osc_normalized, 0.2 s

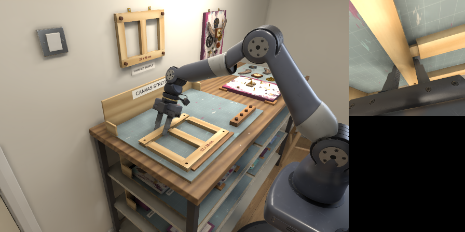R 609 164 30, 0 44 -90, -100 -1 0, 34. Base. Camera 80 702 535, 56 -66 -50, -76 -65 1

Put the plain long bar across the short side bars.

[-0.027, 0.001, 0.000, 0.000, 0.000, 0.000, 0.56, 0.000, 0.000, 0.000]
